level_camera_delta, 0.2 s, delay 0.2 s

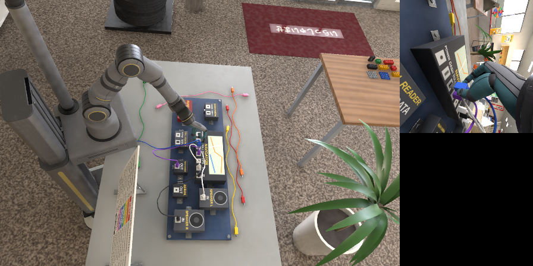R 115 1087 606, 4 79 -61, 100 -1 5, 5, tips 13 26 104, 13 50 105, 6 38 53. Base. Camera 1184, 9 85 52, 99 -11 0

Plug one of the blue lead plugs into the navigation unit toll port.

R500506500500500500495t503526489i505476488m500500500 B500500500
